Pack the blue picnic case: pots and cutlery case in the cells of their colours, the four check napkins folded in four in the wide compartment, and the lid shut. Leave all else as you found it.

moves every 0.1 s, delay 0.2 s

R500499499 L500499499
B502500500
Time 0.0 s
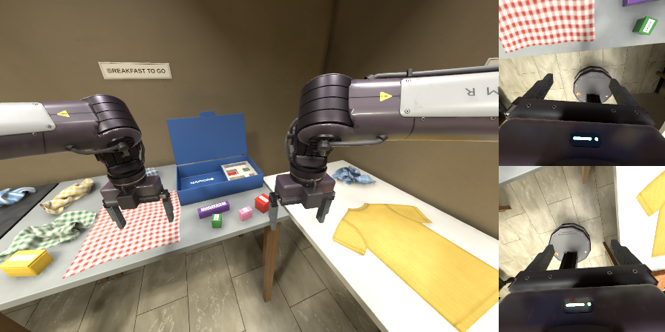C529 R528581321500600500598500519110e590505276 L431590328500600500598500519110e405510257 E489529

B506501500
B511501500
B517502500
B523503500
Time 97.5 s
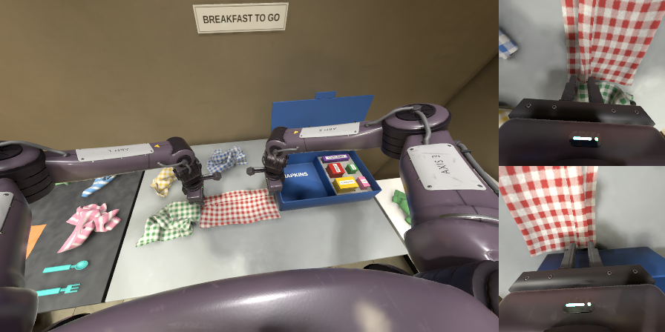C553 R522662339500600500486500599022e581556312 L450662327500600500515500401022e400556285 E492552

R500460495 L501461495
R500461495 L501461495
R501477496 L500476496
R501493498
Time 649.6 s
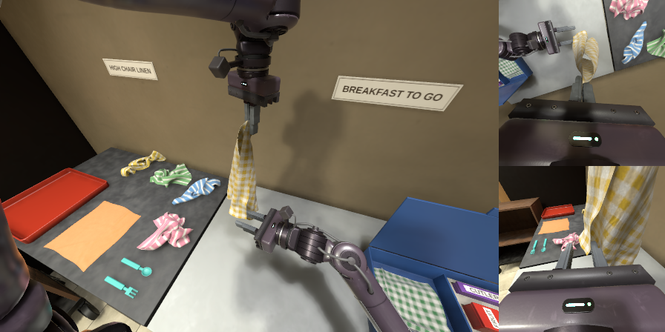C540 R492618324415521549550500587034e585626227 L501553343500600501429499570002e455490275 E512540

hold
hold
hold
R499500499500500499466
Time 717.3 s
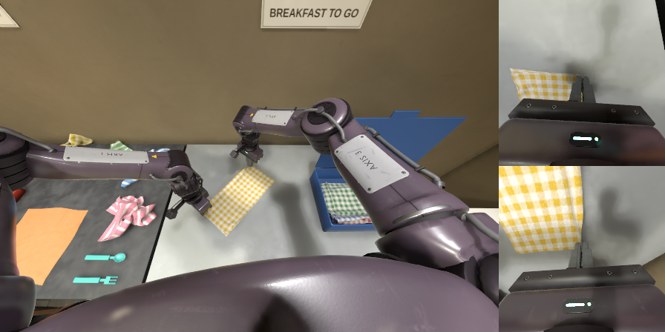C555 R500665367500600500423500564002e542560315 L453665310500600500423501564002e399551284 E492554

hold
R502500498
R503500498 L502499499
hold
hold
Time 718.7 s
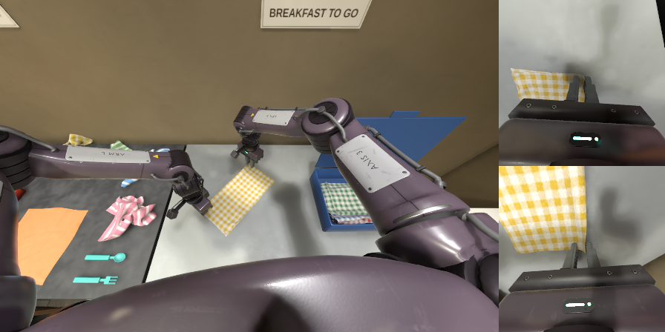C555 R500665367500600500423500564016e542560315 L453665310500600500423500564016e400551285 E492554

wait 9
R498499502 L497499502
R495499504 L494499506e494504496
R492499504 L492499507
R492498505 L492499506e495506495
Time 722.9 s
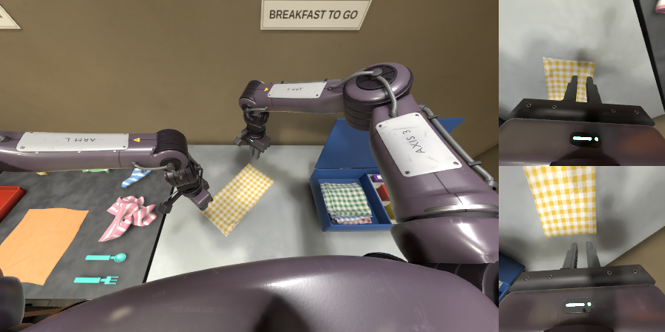C555 R505643363500600500423500564016e556544316 L458643306501600500423500564016e396543281 E492554

R507499482500517500540 L506499514500483500500
R506499482500517500540 L505499514500483500500
R506500482500517500500 L505500514500484500500
R505500481500516500500 L505500514500484500500
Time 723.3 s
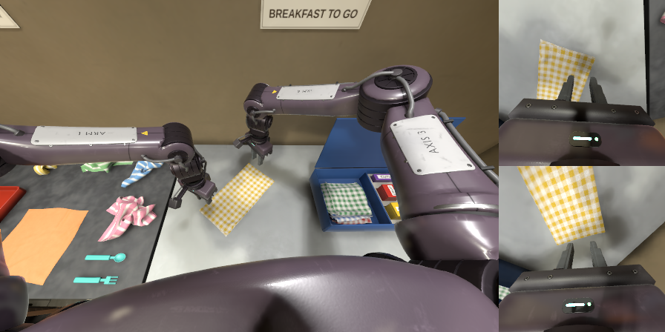C555 R508643356499600500441500581039e564545316 L460643313500600500410500543037e399543284 E492554

R504500481500516500500 L506500514500483500500
R503501480500517500500 L507501514500483500500
R501502479500518500500 L508502513500483500500
R500503479500518500500 L508502513500482500500
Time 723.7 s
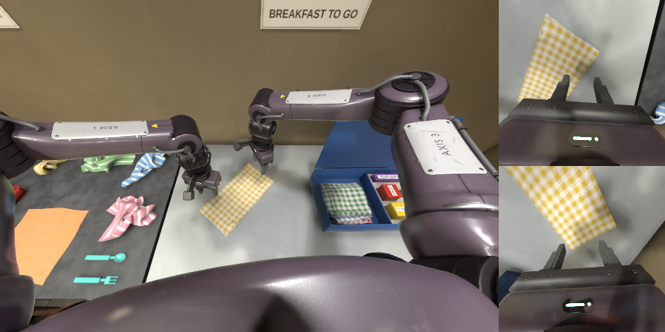C555 R510643348500600501464499593064e571547315 L462643319500600500402500518046e403545287 E492554

R498503479499518500500e503500500 L508502514500482500500
R498503479499518500500e500494500 L508503514501482501500e517499509
R498502479500517500500e501498500 L509503513501482501500e519495509
R498503479500517500500e502505500 L509502512500483500500e515500507
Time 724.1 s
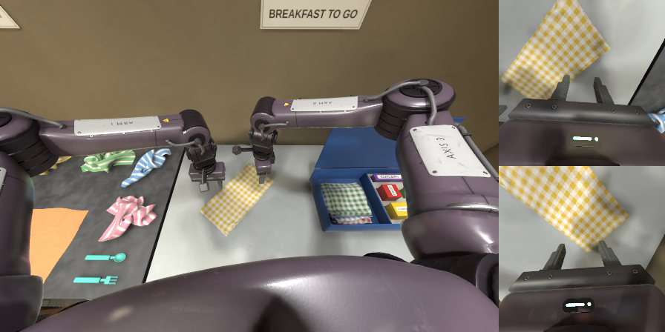C555 R510645339500600500491500600064e575549314 L465644326500600499400500490046e407548290 E492554

R497503480500518500500 L509503512500483500500e514505507
R496504482500517500500 L508504511501483500500
R495504485500516500500 L507504510501484500500
R494504486499516500500 L508505508500485500500
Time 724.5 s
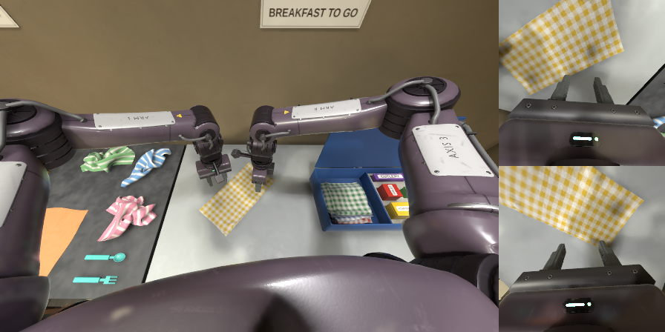C555 R509646331500600501518500598064e575549314 L469646332499600499407499464046e414548294 E492554

R493504487500516500500 L508504508500485500500
R493504488500515500500 L508504507500484500500
R493505487500515500500 L508504508501484500500
R493504488500516500500 L508504508501485500500
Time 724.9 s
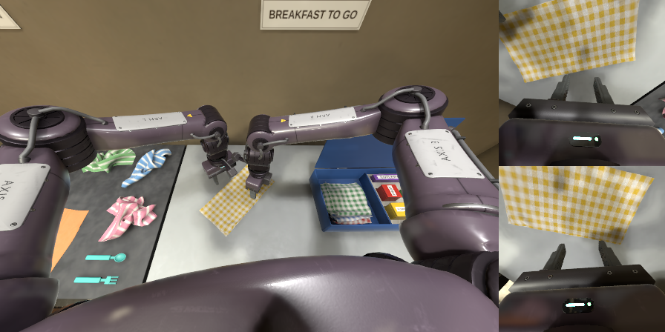C555 R507649325500600500542500591064e574553314 L473649337499600499418499442046e419551295 E492554

R493504488500515500500 L507504507500486500500
R496502493500508500500 L504502504500491500500
R499500497500502501500
hold
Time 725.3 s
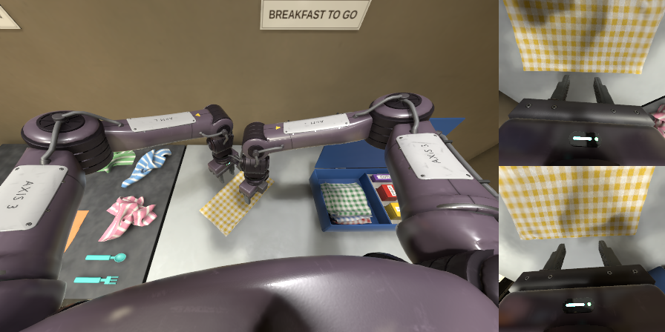C555 R504651320500600500563500578064e572556315 L476651341499600499435499424046e424555297 E492554

R500500498500500500500
hold
R500499499
R499499500 L498499499
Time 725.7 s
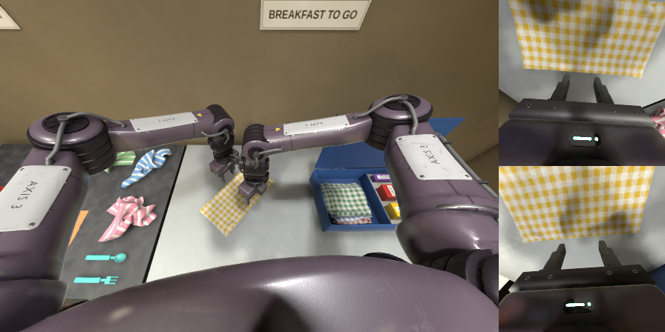C555 R503651319499600500564500577064e572557315 L477651341499600500437499423046e424555297 E492554

hold
R499499499
hold
hold
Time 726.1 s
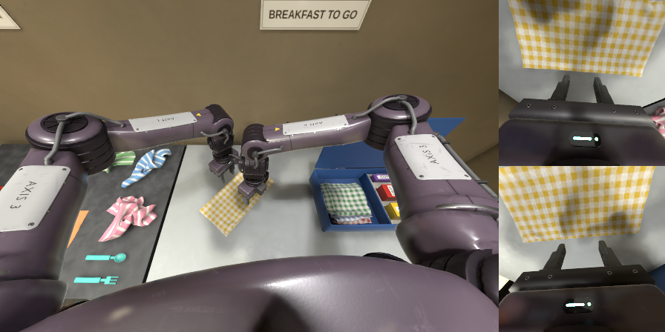C555 R503651319499600500564500577064e572557315 L476651341499600500437499423046e424555297 E492554

R500511499 L500511498
R500523499 L500523498
R501527499500500499500 L500528499
R501525499 L500526499501500499500
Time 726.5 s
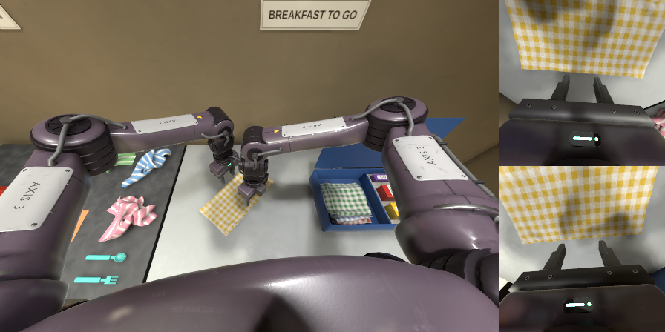C555 R503655319499600500564500577064e572558315 L476655341499600500436499423046e425556297 E492554

R501522499e494510500 L501523498
R500519498e495508500 L500519498
R500510499 L500510498
R500503499
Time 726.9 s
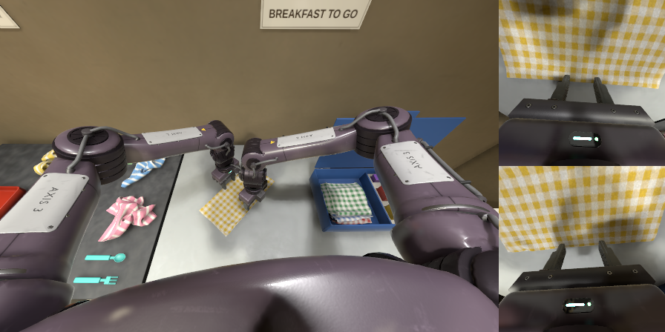C555 R503665319500600500564500577064e569563314 L477666341500600500436500423046e426562297 E492554

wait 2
R500499499
R500500499 L500500499
R500502499 L500501499
R500503499 L500502499
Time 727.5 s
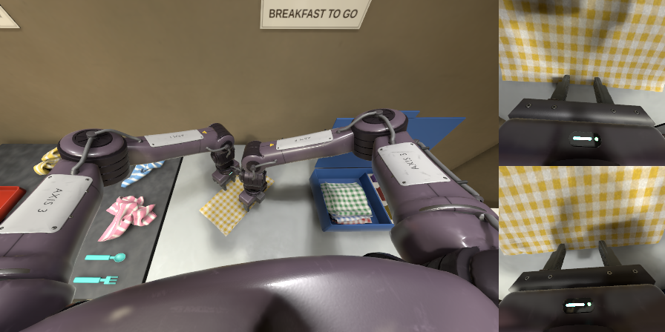C555 R503667319500600500564500577064e569564314 L477667341500600500436500423046e427564297 E492554

R500503499
R500504499 L500501499
L500502499
hold
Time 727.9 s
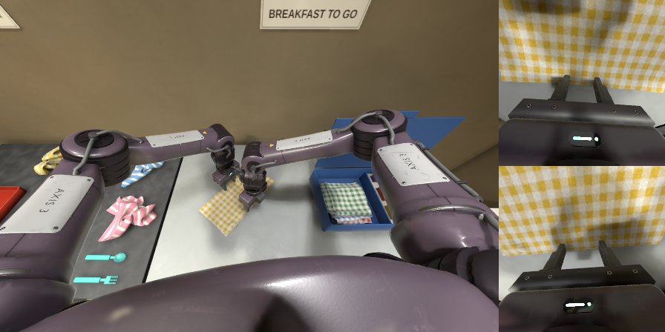C555 R503668319500600500564500577064e569565315 L477668341500600500436500423046e427565297 E492554

R500503499
L500502499
hold
R500503499500500500497 L500502499500501500497
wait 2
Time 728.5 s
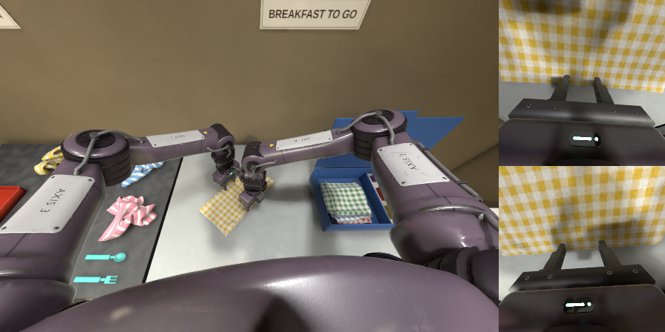C555 R503668320500600500564500577064e569565315 L477668342500600500436500423047e428565297 E492554

R500502499
R500502499500500500497 L499502499500500500497
hold
R501502499500500499497 L499502498500500500497
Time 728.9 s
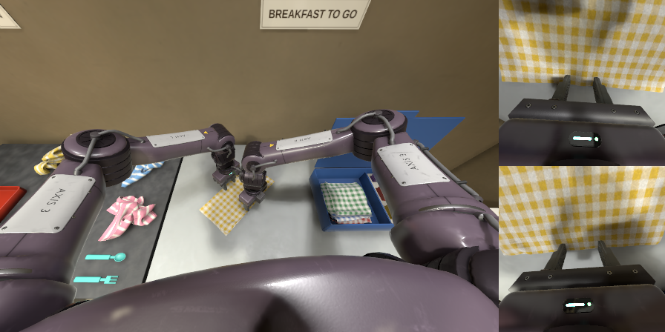C555 R503668320500600500564500577059e569565315 L477668342500600500436500423041e428565297 E492554

hold
R501503499500500500497 L499503499500500500497
hold
R501502499500500500497 L500503498500500500497
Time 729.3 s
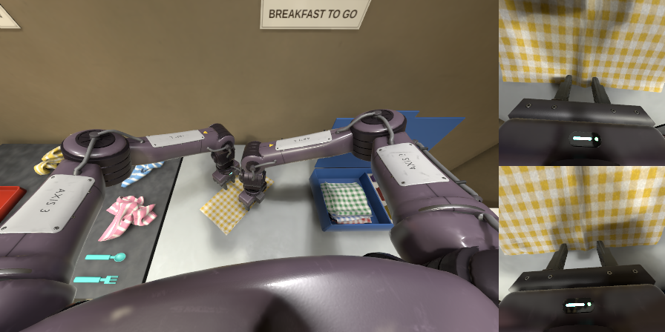C555 R503668319500600500564500577054e569565315 L477668342500600500436500423036e428565297 E492554

hold
R501503499500500499497 L500503498500500500497
hold
R501503499500500500497 L500502498500500500497
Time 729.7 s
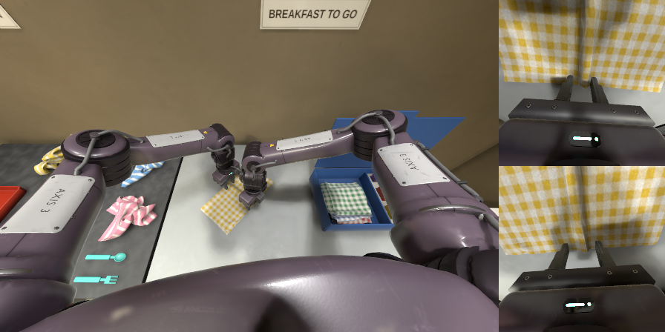C555 R503668320500600500564500577049e569565315 L477668342500600500436500423031e428565297 E492554

hold
R501502500500500499497 L500503499500500500497
hold
R501503499500500500497 L499503498500500500497
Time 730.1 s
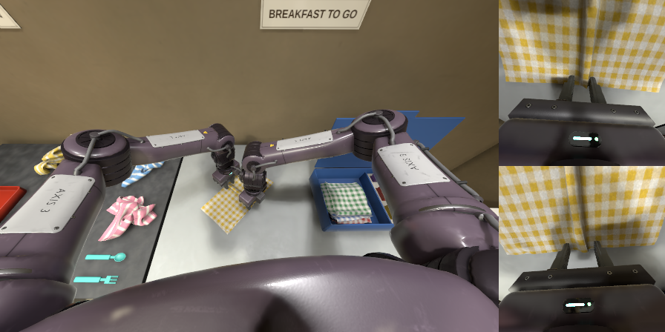C555 R503668320500600500564500577044e569565315 L477668342500600500436500423025e428565297 E492554

hold
R501502499500500500497 L500503499500500500497
hold
R501503499500501499497 L499503498500500500497
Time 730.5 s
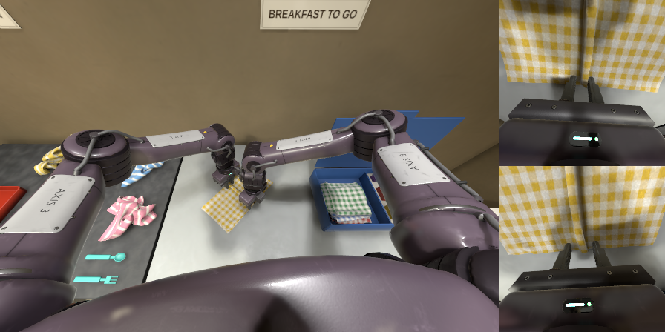C555 R503668320499600500563500577038e569565315 L477668342500600500436500423020e428565297 E492554

hold
R501503499500500500497 L499503499500500500497
hold
R501502499500500499497 L500503499500500500497
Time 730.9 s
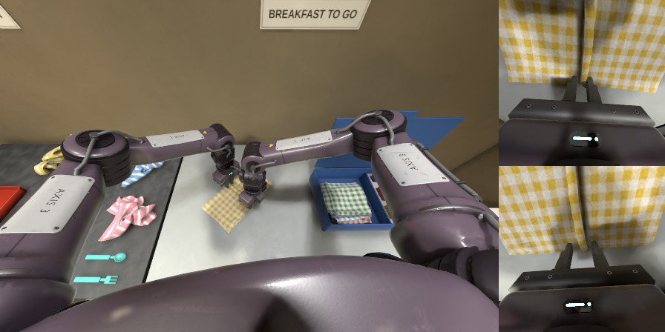C555 R503668320500600500564500577033e569565315 L477668342500600500436500423015e428565297 E492554

hold
R501503499499500500497 L500502498501501500497
hold
R501503499500500500497 L500503499500500500497
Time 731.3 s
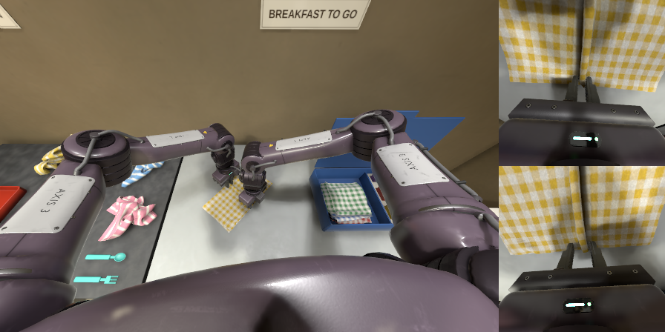C555 R503668320500600500564500577028e569565315 L477668342500600500436500423012e428565297 E492554

hold
R501503499500500499497
L500502499
R501503499500501500497
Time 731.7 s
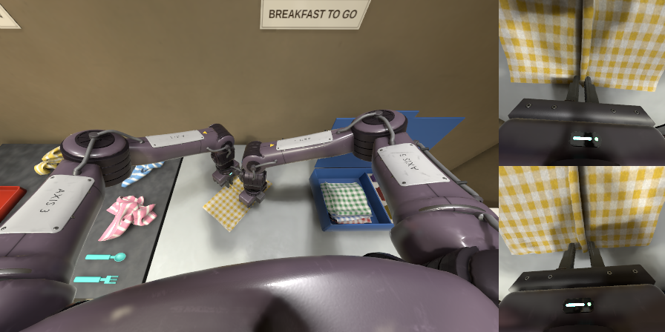C555 R503668320500600500563500577023e569565315 L477668342500600500436500423010e428565297 E492554

hold
R501504499500500500497 L500503499
hold
R501503499500500499497
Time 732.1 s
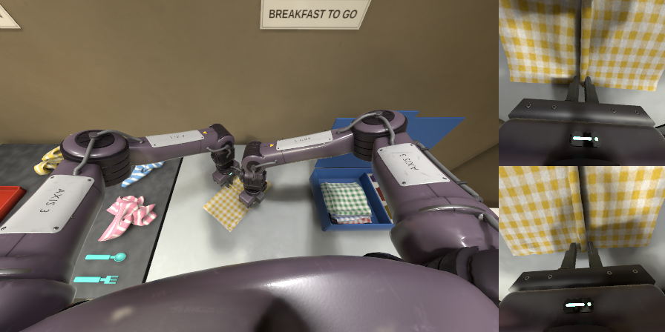C555 R503668320499600500564500577019e569565315 L477668342500600500436500423010e428565297 E492554

hold
R501504500499500500497 L500502499
hold
R502503499500500499497
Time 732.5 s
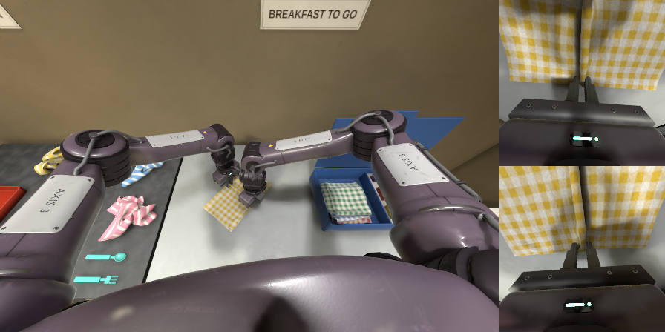C555 R503668320500600500564500577014e569565315 L477668342500600500436500423010e428565297 E492554

L500503499
R501503499500500500497
hold
hold
